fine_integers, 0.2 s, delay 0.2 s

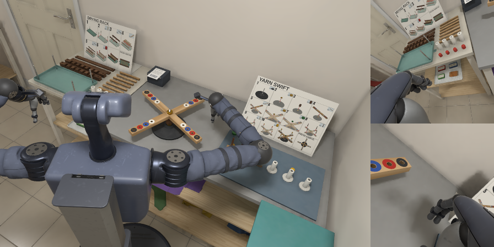R 545 -425 115, 1 1 -100, 90 -43 0, 46, tips 15 16 124, 24 77 125, 6 77 125, -10 40 66, -22 39 60. L 380 372 242, 0 0 -100, -100 0 0, 96, tips 15 12 123, 21 -106 124, 4 -106 125, -13 -107 122, -28 -104 102. Base. Camera -444 -218 1009, 72 -4 -69, 1 -100 7
54487,-42491,11528,-26532,-16789,-138,4594,1487,1611,12432,2359,7678,12531,650,7732,12498,-981,4016,6602,-2153,3916,5952,37961,37173,24237,22215,-22210,0,9600,1511,1201,12308,2106,-10566,12423,400,-10620,12530,-1251,-10690,12154,-2811,-10438,10221,0,0,0

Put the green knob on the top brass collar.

53608,-51703,9059,-26883,-16283,-91,4620,1457,1568,12407,2359,7633,12529,654,7750,12503,-986,4015,6614,-2122,3909,5895,37975,37190,24231,22220,-22211,2,9600,1511,1201,12308,2106,-10566,12423,400,-10620,12530,-1251,-10691,12154,-2811,-10438,10221,1,4,-1
